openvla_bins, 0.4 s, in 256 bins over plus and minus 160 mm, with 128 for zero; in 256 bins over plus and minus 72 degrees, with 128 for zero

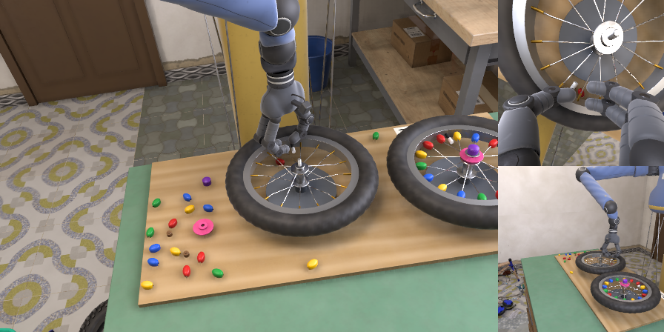R 94 -50 1081, 14 76 63, -81 45 -37, 15, tips 0 -20 159, 15 18 160, -15 18 160. Camera 789, -11 -73 -67

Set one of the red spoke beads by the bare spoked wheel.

128 128 127 128 132 132 25 128 128 128 128 128 128 128 128 128
